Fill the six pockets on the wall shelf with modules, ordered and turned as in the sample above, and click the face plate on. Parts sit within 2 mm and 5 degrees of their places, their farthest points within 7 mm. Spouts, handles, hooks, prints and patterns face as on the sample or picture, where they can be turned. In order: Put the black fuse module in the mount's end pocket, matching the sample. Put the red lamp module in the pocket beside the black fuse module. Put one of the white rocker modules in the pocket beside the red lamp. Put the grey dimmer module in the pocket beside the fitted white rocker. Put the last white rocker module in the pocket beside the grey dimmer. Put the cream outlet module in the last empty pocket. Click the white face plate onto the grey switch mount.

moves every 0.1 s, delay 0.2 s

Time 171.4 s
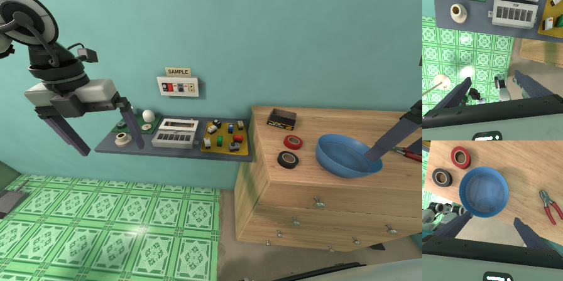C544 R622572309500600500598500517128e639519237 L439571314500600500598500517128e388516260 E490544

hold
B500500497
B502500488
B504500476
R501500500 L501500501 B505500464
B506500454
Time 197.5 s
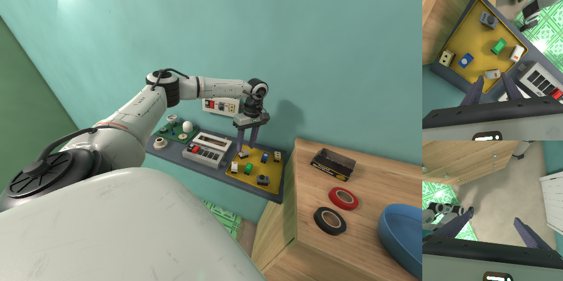C538 R630574158500600500560500420128e573521111 L543608370500600499407500462052e471534350 E553538

L500508500501500500500
L500515500
L500515500
L500510500500500500460
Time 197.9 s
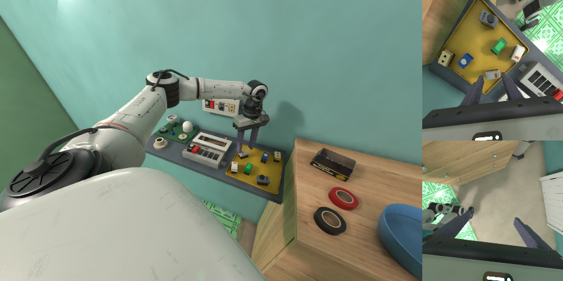C538 R630574158500600500560500420128e573521111 L543611370500600500407500462052e471535350 E553538

L500505500500500500460
L500502500500500500460
L500500500500500500460
L500500500500500500490
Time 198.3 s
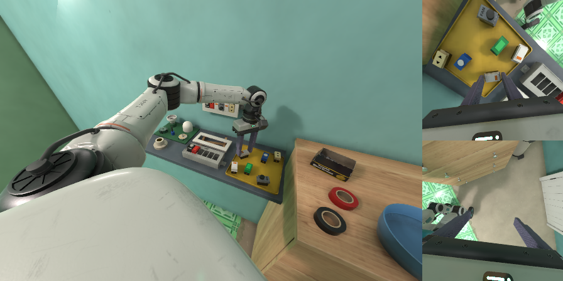C538 R630574158500600500560500420128e573521111 L543614370500600500407500462041e471536350 E553538

L500500500500500500490
L500498500500500500490
L500489500
L500479500
L499470500500503500500
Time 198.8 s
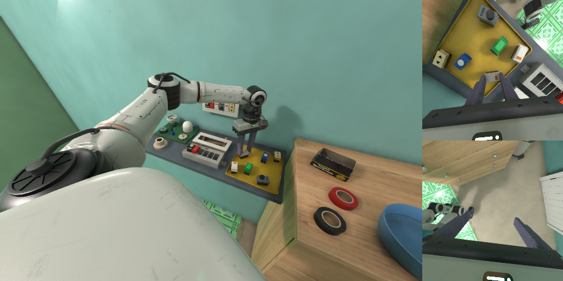C538 R630574158500600500560500420128e573521111 L543613370500600500407500462039e471536350 E553538

L496468500500509500500
L485474501501520499500
L474482501501531499500
L468490501500539499500e466499499
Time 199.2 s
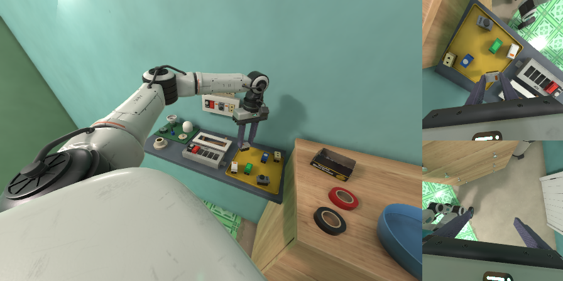C538 R630574158500600500560500420128e573521111 L541601370501600500404501472039e469533350 E553538

L467496501500543498500e463499497
L467499501501544498500e464504496
L469500501502544498500e467507495
L470501501502544498500
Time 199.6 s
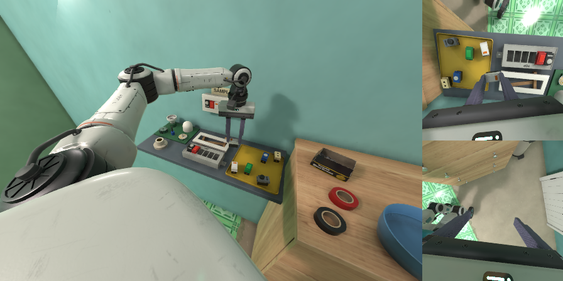C538 R630574158500600500560500420128e573521111 L527597371504600501405504531039e455532349 E553538

L471500501503544498500
L470500501503544499500
L469500501503545499500
L468500501504545498500
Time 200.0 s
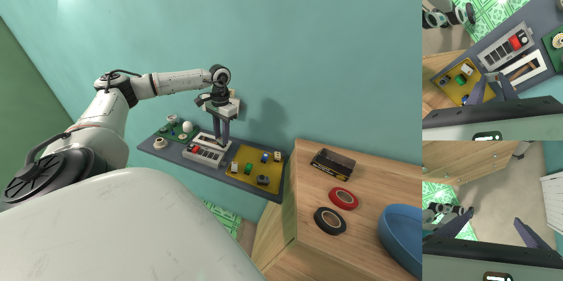C538 R630574158500600500560500420128e573521111 L514597371508600501444504583039e440535346 E553538

L467501501504544498500
L467504501504541499500
L468508501504536499500
L477512501503527499500
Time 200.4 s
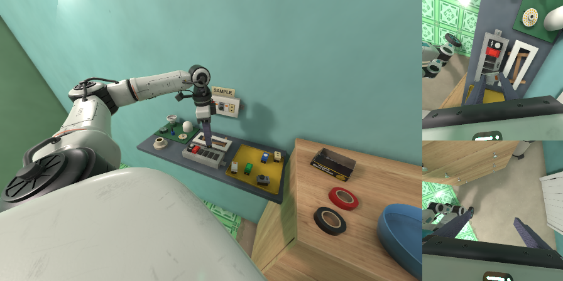C538 R630574158500600500560500420128e573521111 L500598372511599501508498600039e426539341 E553538

L488516500502517500500
L496514500
L499510500500502500500
L500505500
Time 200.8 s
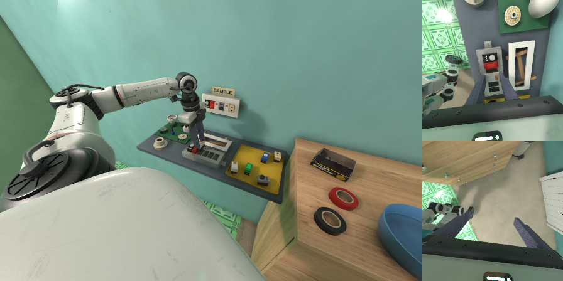C538 R630574158500600500560500420128e573521111 L491603372513599501541494591039e418541335 E553538

L500502500
hold
hold
L500500500
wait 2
L500501500
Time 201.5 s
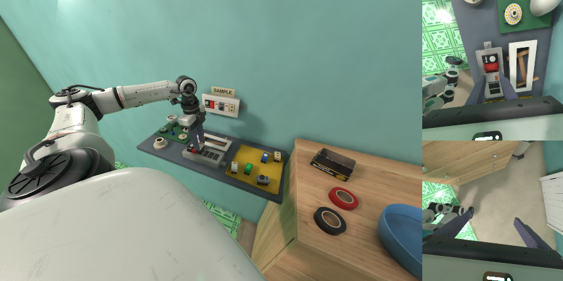C538 R630574158500600500560500420128e573521111 L491605372513599500542494591039e417541335 E553538

L501503500501500501500
L501505500
L501506500
L499505500
L497502499
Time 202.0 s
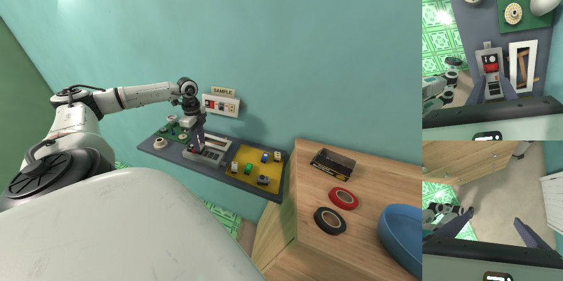C538 R630574158500600500560500420128e573521111 L492607372512599501542494591039e418541335 E553538

L497501499500500501500
L499502500500500505500
L501504500499500508500
L501505500499500508500
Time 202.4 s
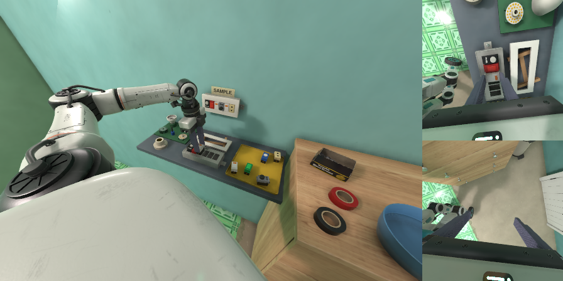C538 R630574158500600500560500420128e573521111 L491608372511599502542494591039e417541335 E553538

L501504500499500506500
L501505500500500504500
L500507500500500502500
L500507500
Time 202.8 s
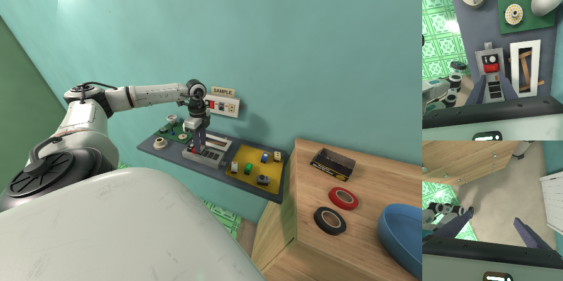C538 R630574158500600500560500420128e573521111 L492609372501600500542499591039e423540339 E553538

L500508500
L500508500
L500507500
L500507500
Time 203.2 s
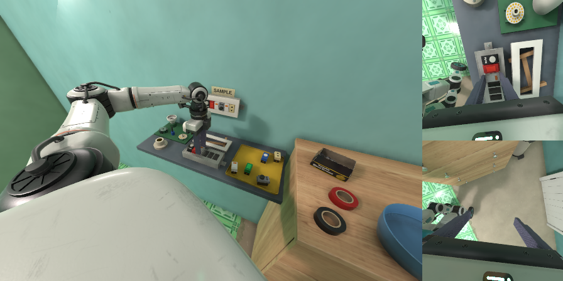C538 R630574158500600500560500420128e573521111 L492612372500600501542500591039e424540340 E553538

L500508500
L500510500
L500512500
L500514500
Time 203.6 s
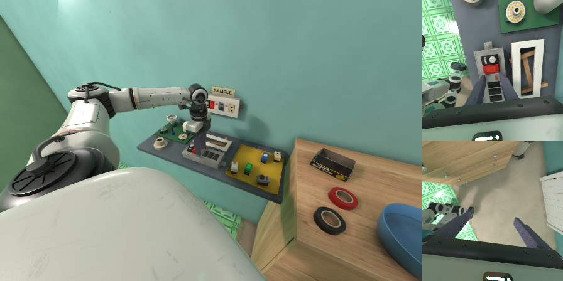C538 R630574158500600500560500420128e573521111 L492613372500600500542500591039e425541340 E553538

L500517500
L500502501
hold
hold
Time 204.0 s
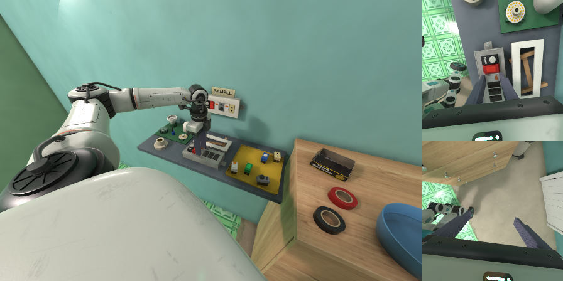C538 R630574158500600500560500420128e573521112 L492613373500600501542499591039e425541341 E553538

hold
hold
hold
L500500501
hold
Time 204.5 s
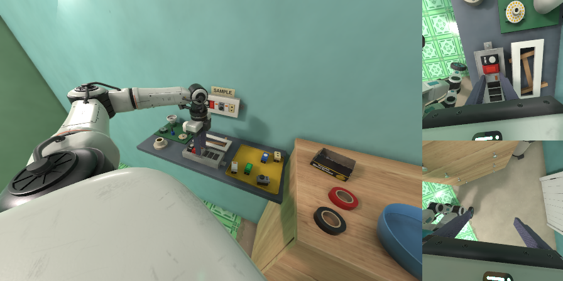C538 R630574158500600500560500420128e573521111 L492613372500600500543500591039e424541340 E553538

hold
hold
L500500500
hold
hold
hold
L500500500500500500510
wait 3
L500499500
L500491500
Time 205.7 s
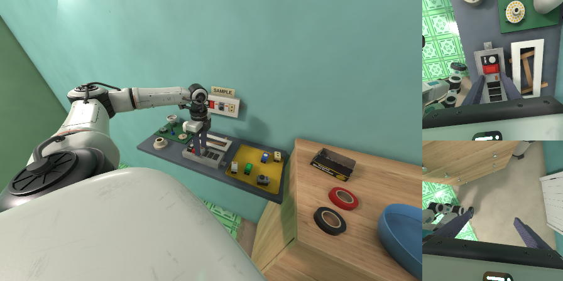C538 R630574158500600500560500420128e573521111 L492613372500600500543500591049e424541340 E553538

L501482499500501500500
L510478493500506500500
L522479486500512500503
L535485479500519501500
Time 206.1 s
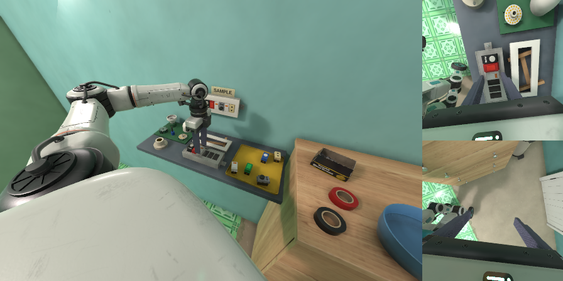C538 R630574158500600500560500420128e573521111 L493608372500600501544499590049e424540340 E553538

L544493473499525501500
L549498470499529500500
L550500469500531500500
L549500469500532500500e543493511
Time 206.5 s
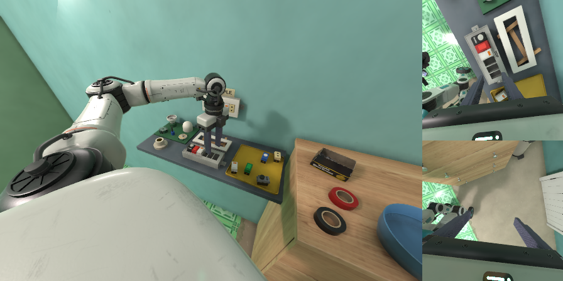C538 R630574158500600500560500420128e573521111 L509602362499600500570500571052e434539344 E553538

Re500500500 L549500470499533500500
L549500471499532499500
L549501469499531499500
L547503471500528499500
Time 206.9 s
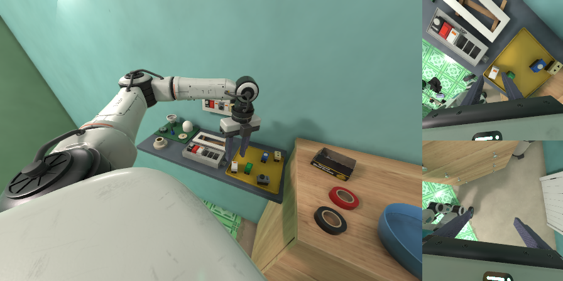C538 R630573158500600500560500420128e573521111 L531602348499600500596501530052e453535349 E553538

L543504474500524500500
L532508480500517500500
L522511486500511499500
L511512493500506499500
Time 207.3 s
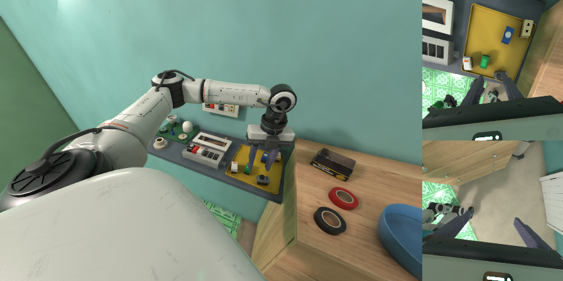C538 R630574158500600500560500420128e573521111 L550604336498600500599502490052e475535349 E553538

L504509498500503499500
L501505501
hold
L500501500
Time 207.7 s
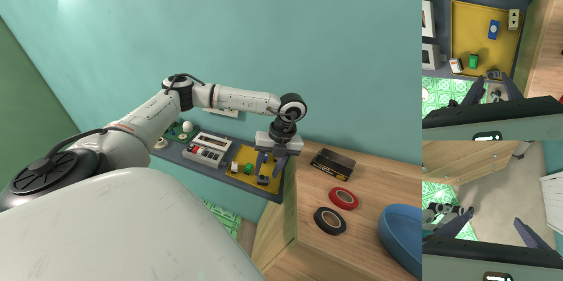C538 R630574158500600500560500420128e573521111 L554608333499600500598501481052e481537348 E553538

hold
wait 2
L500508500
L500515499
L500515499499500500500
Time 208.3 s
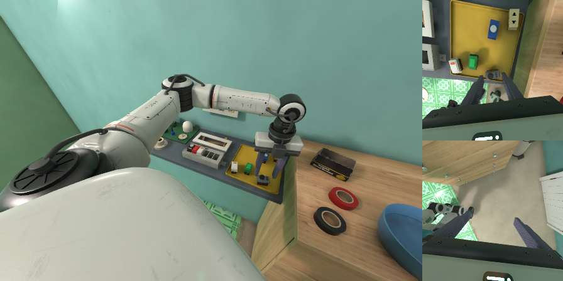C538 R630574158500600500560500420128e573521111 L555608333500600500598500482052e481537348 E553538

L500510500499500500460
L500505500500500499460
L500501500500500499460
L500499500500500500500
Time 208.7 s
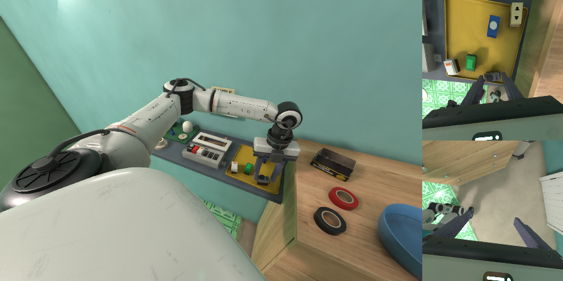C538 R630574158500600500560500420128e573521111 L554614333499600499598500482052e482540348 E553538

L500499500500500500490
L500500500500500500490
L500498500500500500490
L500489500
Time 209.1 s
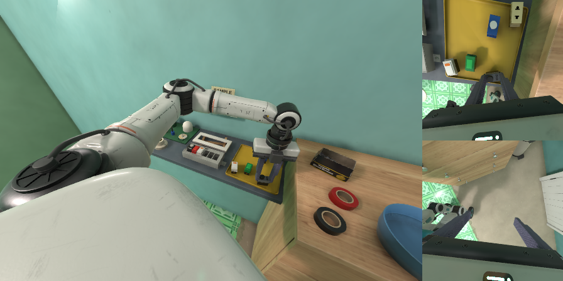C538 R630574158500600500560500420128e573521111 L554614333500600499598500482039e481540348 E553538

L500477500500499500500
L497468502500497500500
L490464506500493500500
L476472515500485499500
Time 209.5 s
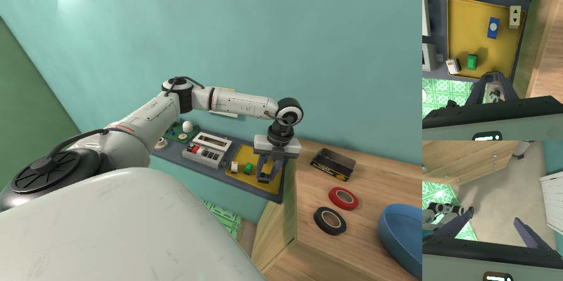C538 R630574158500600500560500420128e573521111 L555609333500600500598499482039e481538348 E553538

L461485524500477498500
L453494530499471497500
L450498532499467497500
L450500531498465498500
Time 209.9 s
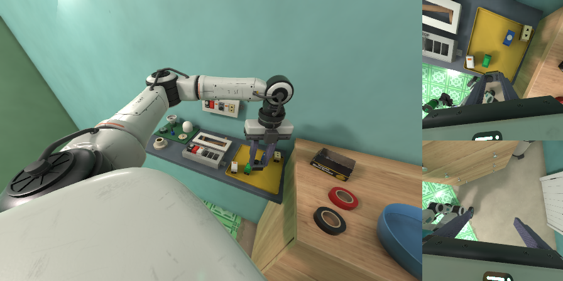C538 R630574158500600500560500420128e573521111 L544598339503600500600497504039e468534350 E553538

L451500531498465498500
L451500531498465497500
L450501531497466497500
L452503530497469498500
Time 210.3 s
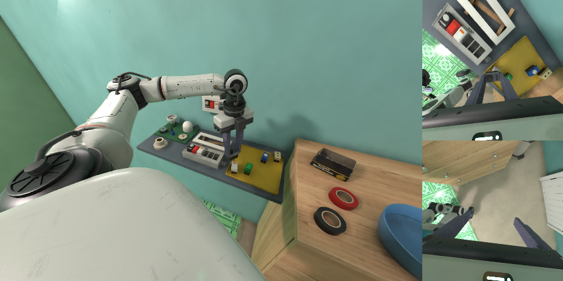C538 R630574158500600500560500420128e573521111 L523597353507600500584494553039e443537347 E553538

L456506528498474498500
L469512520499482499500
L482517511499490499500
L493516505500496500500
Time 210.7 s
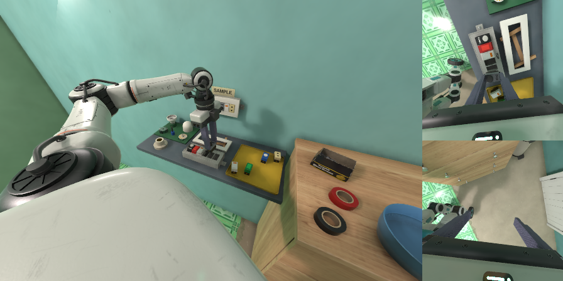C538 R630574158500600500560500420128e573521111 L502598366512599500551493586039e424540339 E553538

L498511501500499500500
L500505500
L500502500
hold
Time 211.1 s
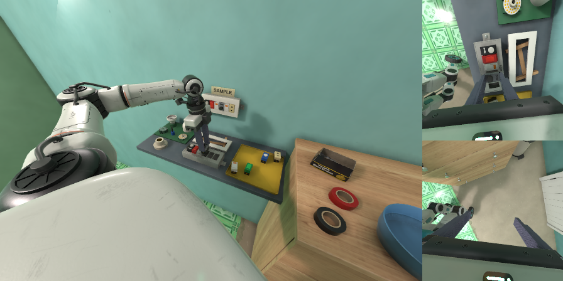C538 R630574158500600500560500420128e573521111 L497605369513599501542494591039e420540337 E553538

hold
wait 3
L501501500
L502504500
L502506500
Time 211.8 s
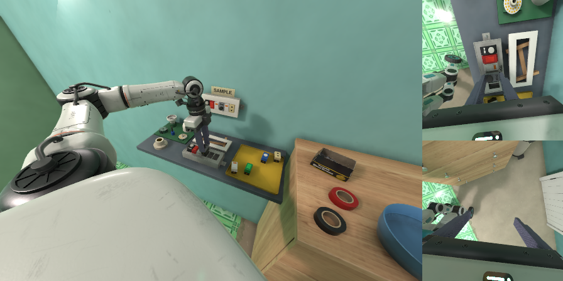C538 R630574158500600500560500420128e573521111 L497605369513599501542494590039e420541337 E553538

L501505500
L499504499
L497502499
L498501499500500502500
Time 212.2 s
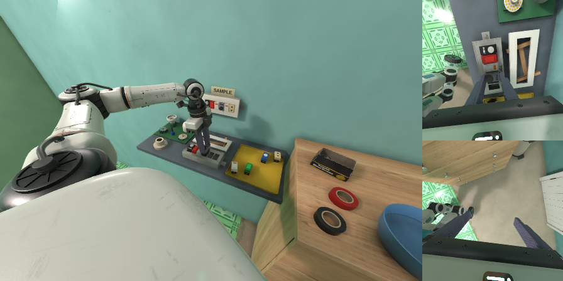C538 R630574158500600500560500420128e573521111 L498607369513599501542494590039e421541337 E553538

L500502499500500505500
L501504500499500507500
L501504500499500507500
L502504500500500507500
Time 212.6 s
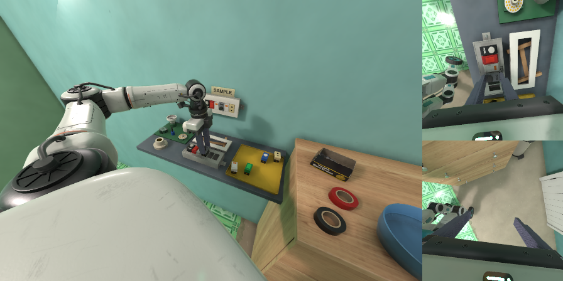C538 R630574158500600500560500420128e573521111 L497608369508600501542496590039e422541338 E553538

L502505500500500505500
L501506500
L500507500
L500507500
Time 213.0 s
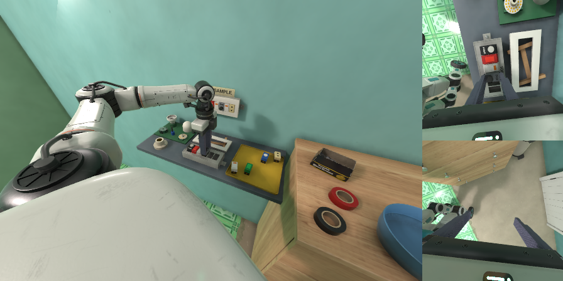C538 R630574158500600500560500420128e573521111 L498610369500600500543500590039e428541342 E553538

L500507500
L500507500
L500507500
L500507500
